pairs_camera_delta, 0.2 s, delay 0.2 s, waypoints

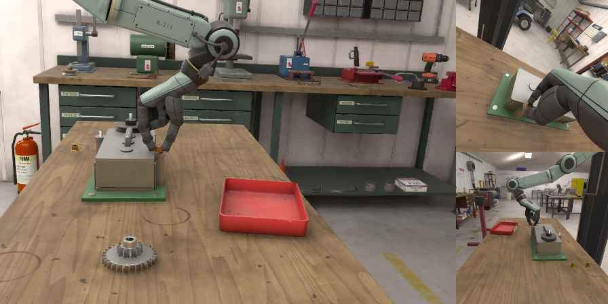R -152 -19 1022, -6 96 26, -99 -9 12, 3, tips 20 41 148, 21 72 150, 8 54 75, -14 51 67. Base. Camera 364, 6 -96 -26

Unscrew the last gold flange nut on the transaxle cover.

position x=+0 y=+1 z=+0 rotation rx=-1.1 ry=+18.5 rz=+5.1 grip=+2 thumb thumb_x=+0 thumb_y=-2 thumb_z=+0 index index_x=+0 index_y=+1 index_z=+0 middle middle_x=+0 middle_y=+0 middle_z=+1 ring ring_x=+0 ring_y=+0 ring_z=+0 | base forward=+0 left=+0 turn_left=+0.0
